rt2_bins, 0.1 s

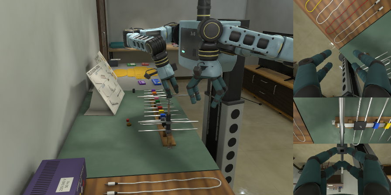R 267 120 249, -33 9 -94, -27 -96 0, 17, tips 19 -16 130, 19 17 130, -19 5 127, -19 -5 127. L 295 409 313, -2 1 -100, 56 -83 -1, 50, tips 19 33 131, 19 -33 131, -19 -33 131, -19 33 131. Base. Camera 734 1026 579, -34 -88 -33, -93 36 -1

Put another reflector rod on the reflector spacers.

0 128 128 126 128 128 128 249 128 128 128 128 128 128 128 128 128 128 128 128 128 128 128 128 128 128 141 128 128 128 128 128 128 128 128 128 128 128 128 128 128 128
